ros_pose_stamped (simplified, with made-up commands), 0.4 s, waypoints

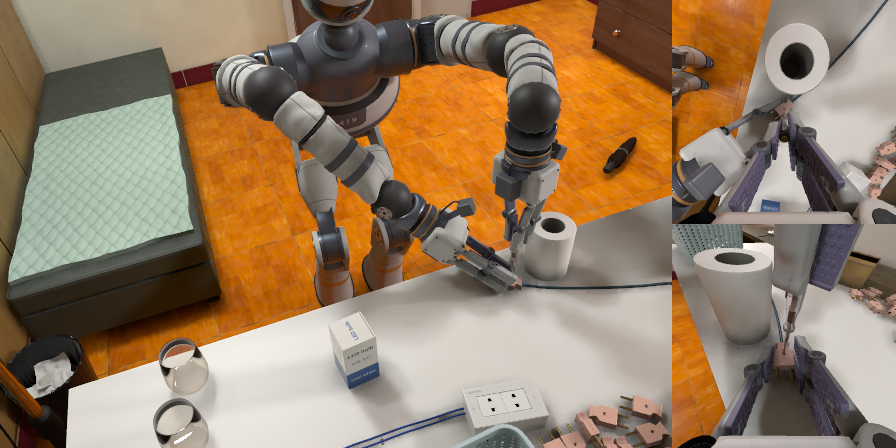R 589 140 26, 51 68 -52, 83 -54 11, 25. L 597 152 123, 1 0 -100, 91 41 1, 10. Camera 1192 -226 766, -74 11 -66, 24 97 -11
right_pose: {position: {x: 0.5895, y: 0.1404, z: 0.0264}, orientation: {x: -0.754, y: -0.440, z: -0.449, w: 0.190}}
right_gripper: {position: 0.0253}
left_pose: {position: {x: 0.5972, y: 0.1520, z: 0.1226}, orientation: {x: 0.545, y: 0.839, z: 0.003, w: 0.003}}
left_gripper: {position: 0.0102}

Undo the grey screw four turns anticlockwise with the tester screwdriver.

right_pose: {position: {x: 0.5891, y: 0.1405, z: 0.0246}, orientation: {x: -0.756, y: -0.439, z: -0.446, w: 0.193}}
right_gripper: {position: 0.0000}
left_pose: {position: {x: 0.5972, y: 0.1520, z: 0.1266}, orientation: {x: 0.316, y: 0.949, z: 0.000, w: 0.000}}
left_gripper: {position: 0.0000}
